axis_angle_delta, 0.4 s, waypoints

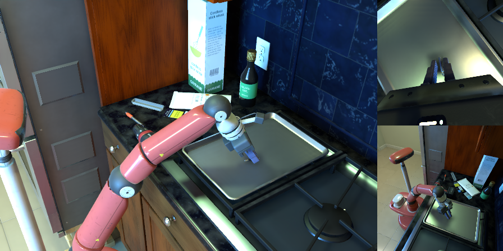R 583 -213 981, 50 -20 -84, -38 -93 0, 16. Camera -78 -892 1770, 43 68 -59, 84 -54 -1

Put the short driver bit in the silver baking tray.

position: -0.6 0.3 0.3; rotation: 0.35 0.91 -0.20 0.2; gripper: 2.2
